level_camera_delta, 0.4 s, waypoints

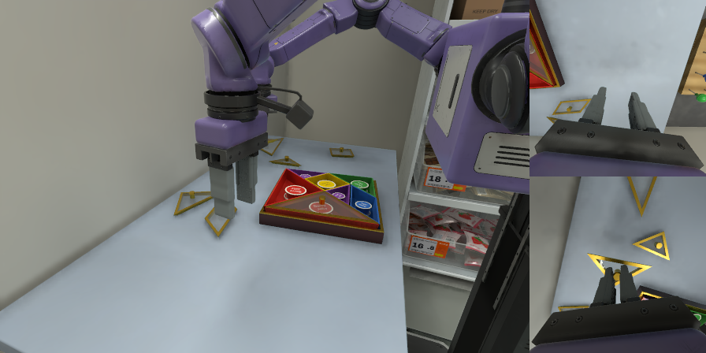R -14 250 881, -1 100 1, 97 1 25, 13. L -39 202 373, 0 100 0, -52 0 -86, 41. Base. Camera 355, 1 40 92, 100 -1 0

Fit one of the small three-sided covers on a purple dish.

R606501383499512499487 L500500500 B500500500
